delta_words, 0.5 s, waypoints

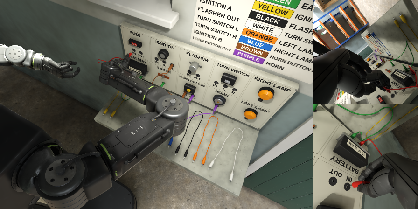R -134 648 662, 31 -2 95, -29 95 11, 4, tips 12 30 105, 19 46 105, 5 46 106, -8 36 47, -18 35 43. L -339 624 586, 79 24 56, -51 -24 83, 21, tips 13 -22 105, 20 -56 105, 5 -56 105, -8 -34 55, -18 -33 50. Base. Camera 868, -1 84 54, 100 1 0

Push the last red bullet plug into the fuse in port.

R right 0 tipaway 0 close 4t501510497i499495498m499494497r500499500l501499500 L right 0 close 1t500501500i500500500m500499500r500500500l500500500
